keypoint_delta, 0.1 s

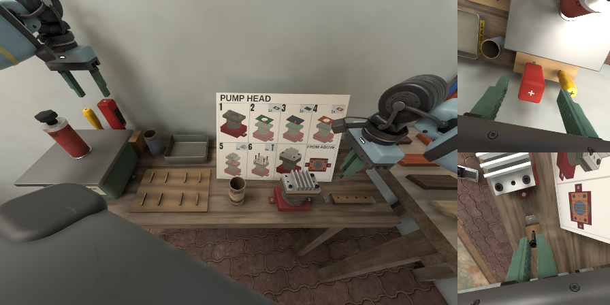R 322 355 268, 0 100 1, 1 -1 100, 10. L -422 245 483, 0 100 1, -100 0 -2, 68. Base. Head 24 47. Camera 1296, 0 73 68, 100 0 0

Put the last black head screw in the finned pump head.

R452484505498500508498500488 L500500500
